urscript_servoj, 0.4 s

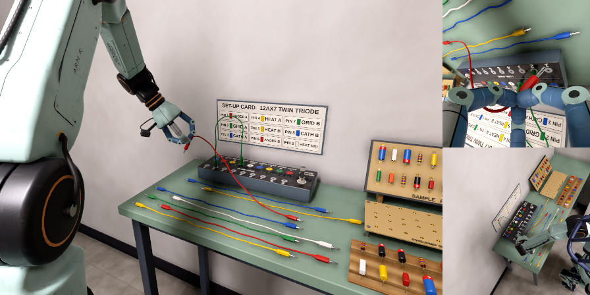R joints -43 24 99 -51 59 24, 457 239 171, 42 -40 -81, 65 76 -4, 0, tips 0 -6 132, 7 4 130, -6 6 133. Torso joints 231. Base. Camera -66 -344 428, 71 61 -34, 64 -76 -3
servoj([-0.7516, 0.4275, 1.7330, -0.8937, 1.0340, 0.4208])
rq_move(255)
set_thumb([0.000, -0.006, 0.132])
set_index([0.007, 0.004, 0.130])
set_middle([-0.006, 0.006, 0.133])
set_torso([0.231])
set_base([0.000, 0.000, 0.0000])

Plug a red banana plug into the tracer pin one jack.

servoj([-0.8452, 0.6119, 1.6030, -1.1995, 1.2955, 0.3990])
set_thumb([0.000, 0.003, 0.125])
set_index([-0.002, -0.001, 0.123])
set_middle([0.007, -0.004, 0.121])
